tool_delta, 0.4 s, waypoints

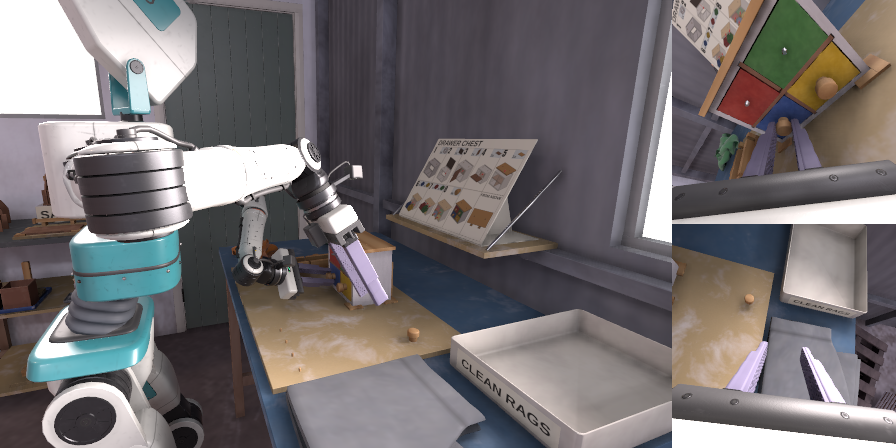R 59 265 633, 47 88 3, 36 -15 -92, 55. L -27 395 1054, 74 29 61, 26 70 -66, 25. Base. Camera 448, 0 22 98, 100 0 0

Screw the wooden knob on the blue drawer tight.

R500500500500500500500 L500500501505500512515 B500500500
